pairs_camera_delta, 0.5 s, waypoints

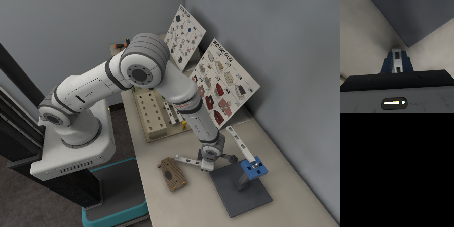R 161 229 817, 5 56 83, -26 81 -53, 19. Base. Camera 811, -4 -62 -78

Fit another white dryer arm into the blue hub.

position x=-41 y=-55 z=-72 rotation rx=-3.1 ry=-5.5 rz=-6.4 grip=-19 | base forward=+0 left=+0 turn_left=+0.0
